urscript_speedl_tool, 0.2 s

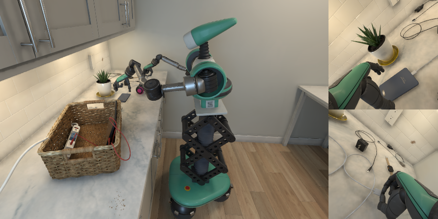R -160 548 1712, -6 100 1, -99 -6 14, 0, tips 17 34 107, 19 55 108, 7 44 66, -10 41 59, -22 40 54. L -300 506 1264, -1 100 -1, 99 1 -13, 86, tips 15 3 124, 24 -97 125, 6 -97 125, -10 -40 66, -21 -40 59. Base. Camera 1494, 0 47 88, 100 -1 0

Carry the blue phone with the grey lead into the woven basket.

speedl(in_tool([0.000, 0.002, -0.005, 0.00, 0.00, 0.00]), a=5) # right
rq_move(255) # right
set_thumb([0.000, 0.000, 0.000]) # right
set_index([0.000, 0.000, 0.000]) # right
set_middle([0.000, 0.000, 0.000]) # right
set_ring([0.000, 0.000, 0.000]) # right
set_little([0.000, 0.000, 0.000]) # right
speedl(in_tool([0.000, 0.000, 0.000, 0.00, 0.00, 0.00]), a=5) # left
rq_move(27) # left
set_thumb([0.000, 0.000, 0.000]) # left
set_index([0.000, 0.000, 0.000]) # left
set_middle([0.000, 0.000, 0.000]) # left
set_ring([0.000, 0.000, 0.000]) # left
set_little([0.000, 0.000, 0.000]) # left
set_base([0.000, 0.000, 0.00])
